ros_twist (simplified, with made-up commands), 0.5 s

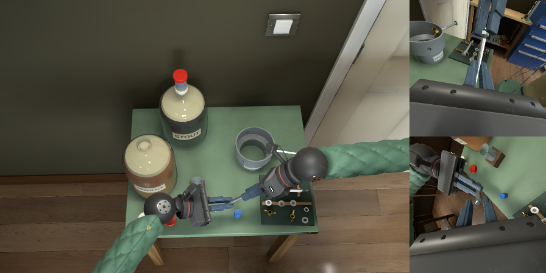R 636 183 194, 0 71 -71, 58 -57 -58, 22. L 636 238 141, 0 -94 -34, -100 0 0, 8. Base. Camera 299 372 1297, 44 -8 -90, -19 -98 0

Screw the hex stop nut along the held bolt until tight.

right_twist: {linear: {x: 0.000, y: 0.000, z: 0.000}, angular: {x: 0.00, y: 0.18, z: -0.19}}
right_gripper: {position: 0.000}
left_twist: {linear: {x: 0.000, y: 0.000, z: 0.000}, angular: {x: 0.00, y: 0.00, z: 0.00}}
left_gripper: {position: 0.000}
cmd_vel: {linear: {x: 0.000, y: 0.000}, angular: {z: 0.000}}
